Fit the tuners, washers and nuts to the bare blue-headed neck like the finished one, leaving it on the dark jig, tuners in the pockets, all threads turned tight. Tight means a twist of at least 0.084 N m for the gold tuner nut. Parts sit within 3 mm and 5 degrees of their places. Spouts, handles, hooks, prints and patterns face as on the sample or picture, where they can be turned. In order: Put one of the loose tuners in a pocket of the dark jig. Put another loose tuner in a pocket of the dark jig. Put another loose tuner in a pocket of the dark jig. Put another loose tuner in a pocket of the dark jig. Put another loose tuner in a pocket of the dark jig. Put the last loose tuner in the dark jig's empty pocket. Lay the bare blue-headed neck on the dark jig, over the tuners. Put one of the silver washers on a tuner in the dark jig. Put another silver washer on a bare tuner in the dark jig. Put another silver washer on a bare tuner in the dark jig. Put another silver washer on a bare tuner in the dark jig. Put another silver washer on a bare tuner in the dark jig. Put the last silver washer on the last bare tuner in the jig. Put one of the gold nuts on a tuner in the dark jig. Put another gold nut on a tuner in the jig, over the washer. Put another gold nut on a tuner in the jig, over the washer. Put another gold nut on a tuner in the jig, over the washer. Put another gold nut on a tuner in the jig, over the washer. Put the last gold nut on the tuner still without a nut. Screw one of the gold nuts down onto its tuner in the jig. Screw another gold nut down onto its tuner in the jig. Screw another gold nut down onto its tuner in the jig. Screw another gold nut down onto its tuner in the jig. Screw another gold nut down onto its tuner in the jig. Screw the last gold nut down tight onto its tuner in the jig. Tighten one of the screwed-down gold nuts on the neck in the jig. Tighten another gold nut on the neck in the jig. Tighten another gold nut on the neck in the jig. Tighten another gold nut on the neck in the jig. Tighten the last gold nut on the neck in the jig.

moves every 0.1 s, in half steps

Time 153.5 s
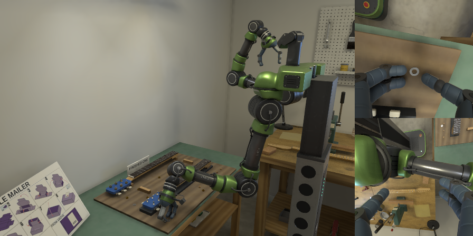C516 R640531671512598487419517555090t500446646i512553647m488553647e600559710 L491700524498600495452494413023t500521630i512480630m488480630e584666548

hold
L501498498
hold
Lt500501500
hold
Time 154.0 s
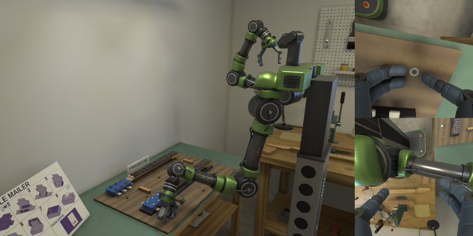C516 R640531671512598487419517555090t500446646i512553647m488553647e600559710 L491700524498600495452494413024t500521630i512480630m488480630e584666548

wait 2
Lt500495499i500504500m500504500
Li500505500m500505500
Lt500495500m500505500
L503500500t500495500i500505500m500505500
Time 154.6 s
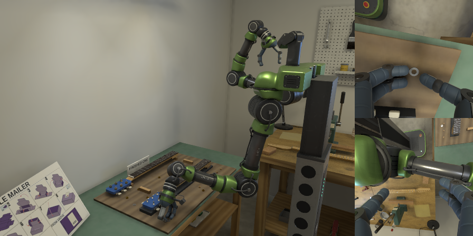C516 R640531671512598487419517555090t500446646i512553647m488553647e600559710 L491700524498600495452494413016t500517629i512484630m488484630e584666548

Lt500495500i500505500m500505500
Lt500495500i500505500m500505500
Lt500495500i500505500m500505500
Lt500495500i500505500m500505500
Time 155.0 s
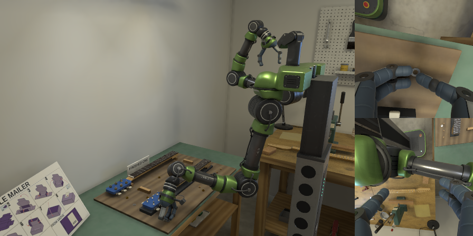C516 R640531671512598487419517555090t500446646i512553647m488553647e600559710 L491700524498600495452494413005t500512630i512489631m488490631e584666548

Lt500501500i500500499m500505500
Lt500500499i500500499m500505500
Lt500497498i500503498m500500499
Lt500495498i500504499m500500499
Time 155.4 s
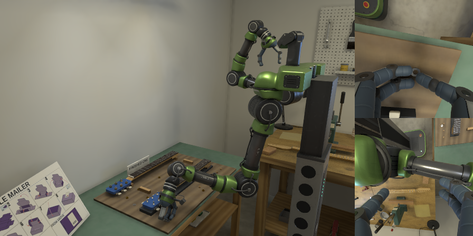C516 R640531671512598487419517555090t500446646i512553647m488553647e600559710 L491700524498600495452494413002t500512629i512489631m488495630e584666548

hold
hold
L502492501i500505498
L502486501
